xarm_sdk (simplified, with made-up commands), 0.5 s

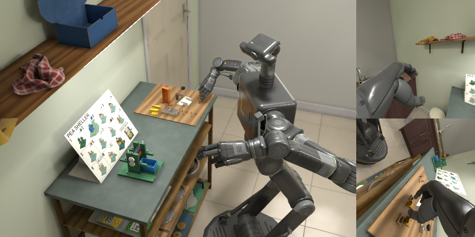R 130 -626 41, 46 -19 -87, 38 92 0, 19, tips 15 23 124, 15 70 125, 6 43 75, -10 40 66, -21 39 60. L 333 419 508, 61 -45 -66, -80 -35 -50, 61, tips 15 -8 124, 24 -85 125, 6 -85 125, -10 -40 66, -21 -39 59. Base. Camera 557 1368 1382, -11 -80 -59, -99 16 -3
right.set_servo_cartesian([129.6, -626.0, 40.9, -179.9, 29.8, 157.6])
right.set_gripper_position(172)
right.move_thumb(15.4, 22.5, 124.2)
right.move_index(15.4, 70.4, 125.3)
right.move_middle(6.5, 43.4, 74.6)
right.move_ring(-9.9, 40.0, 66.0)
right.move_little(-21.5, 38.6, 59.6)
left.set_servo_cartesian([333.1, 418.8, 508.2, -142.8, -34.6, -89.9])
left.set_gripper_position(544)
left.move_thumb(14.8, -8.3, 124.4)
left.move_index(23.9, -84.7, 125.4)
left.move_middle(6.1, -84.7, 125.3)
left.move_ring(-9.8, -40.0, 65.8)
left.move_little(-21.5, -39.5, 59.5)
base.move(0.0, 0.0, 0.0)

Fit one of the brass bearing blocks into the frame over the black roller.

right.set_servo_cartesian([131.5, -627.5, 30.8, -179.7, 29.7, 157.8])
right.set_gripper_position(127)
right.move_thumb(14.9, 26.9, 124.2)
right.move_index(14.9, 66.3, 125.4)
right.move_middle(6.4, 43.4, 74.1)
right.move_ring(-9.9, 40.2, 66.6)
right.move_little(-20.9, 39.3, 58.8)
left.set_servo_cartesian([332.9, 419.0, 508.4, -142.9, -34.7, -89.8])
left.set_gripper_position(545)
left.move_thumb(14.9, -8.1, 124.3)
left.move_index(23.8, -84.9, 125.4)
left.move_middle(6.0, -84.9, 125.3)
left.move_ring(-9.8, -40.0, 65.9)
left.move_little(-21.3, -39.5, 59.5)
base.move(-0.1, 0.0, 0.0)
